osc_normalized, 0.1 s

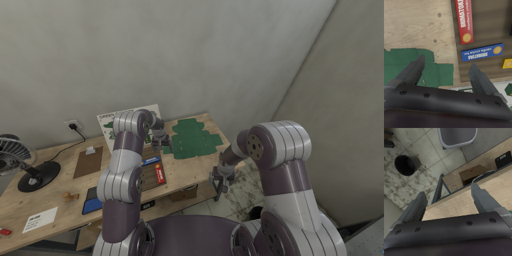R 319 -144 146, 0 0 -100, 0 100 0, 94. L 524 190 143, 0 0 -100, 0 100 0, 94. Base. Camera 25 1 815, 73 1 -69, 1 -100 0

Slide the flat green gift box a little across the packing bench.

[0.001, 0.000, 0.000, 0.000, -0.001, -0.001, -0.66, 0.001, -0.001, 0.000, 0.000, -0.001, 0.001, -0.34, 0.000, 0.000, 0.000]
